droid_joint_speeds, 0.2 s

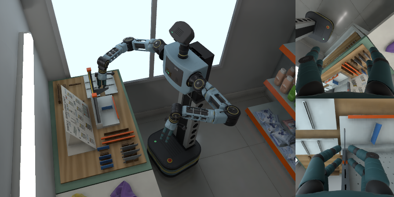R joints 55 63 -54 98 69 -88 -46, 517 -352 173, 17 -3 -98, 26 97 1, 15, tips 18 -15 131, 19 15 131, -19 16 131, -19 -16 131. L joints 51 93 -46 132 98 -86 -111, 358 312 248, 7 -12 -99, 87 49 0, 112, tips 19 66 131, 19 -66 131, -19 -66 131, -19 66 131. Torso joints 770. Base. Camera 1015 1076 1611, -37 -57 -73, -85 52 2

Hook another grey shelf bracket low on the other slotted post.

[-0.03, 0.12, 0.02, 0.16, 0.10, 0.02, -0.22, 0.87, 0.000, 0.000, 0.000, 0.000, 0.000, 0.000, 0.000, 0.000, 0.000, 0.000, 0.000, 0.000, -0.05, -0.47, -0.02, -0.16, -0.33, -0.14, 0.47, 0.15, 0.000, -0.060, 0.000, 0.000, 0.056, -0.002, 0.000, 0.059, -0.002, 0.000, -0.062, -0.001, 0.000, 0.000, 0.000, 0.00]
